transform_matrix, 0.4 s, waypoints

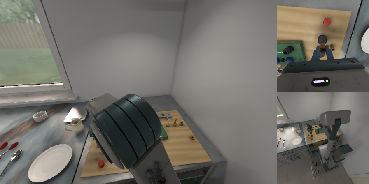R 428 278 1007, 1 1 -100, -11 99 0, 19. Base. Camera 14 137 1538, 87 -13 -48, -14 -99 0
matrix: -0.993 -0.114 0.010 0.428 -0.114 0.993 0.006 0.278 -0.010 0.005 -1.000 1.007; gripper: 0.019
base: 0.000 0.000 0.000

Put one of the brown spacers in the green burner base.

matrix: -0.845 -0.535 0.010 0.530 -0.535 0.845 -0.004 0.161 -0.007 -0.009 -1.000 1.049; gripper: 0.000
